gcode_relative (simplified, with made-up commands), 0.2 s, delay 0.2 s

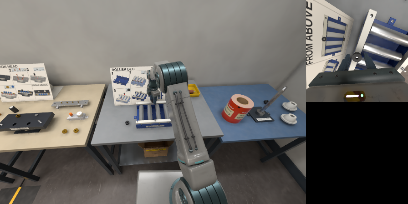R 652 144 87, 1 0 -100, -89 -45 -1, 44. Base. Camera 4 150 726, 70 0 -71, -1 -100 0

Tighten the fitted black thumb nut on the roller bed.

G91 G1 X0.5 Y-0.2 Z0.0 A0.1 B0.1 C24.8 S43.7
